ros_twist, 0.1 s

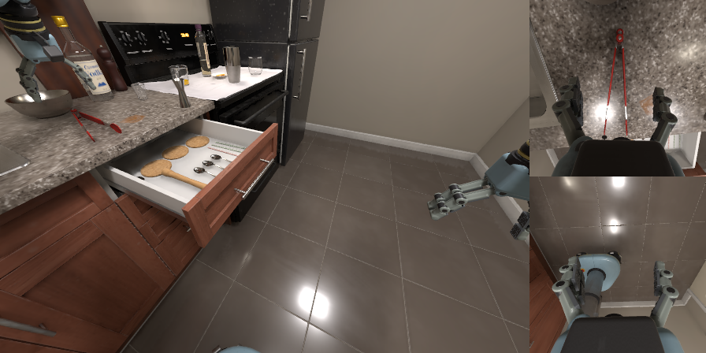R 514 -241 86, -1 0 -100, 0 -100 0, 104. L 392 790 238, 5 27 -96, 99 -17 0, 104. Camera 149 37 384, 69 33 -64, 43 -90 0

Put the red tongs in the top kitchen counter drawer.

right_twist: {linear: {x: 0.000, y: 0.000, z: 0.000}, angular: {x: 0.00, y: 0.00, z: 0.00}}
right_gripper: {position: 0.104}
left_twist: {linear: {x: 0.015, y: 0.020, z: -0.116}, angular: {x: 0.00, y: 0.00, z: 0.00}}
left_gripper: {position: 0.064}
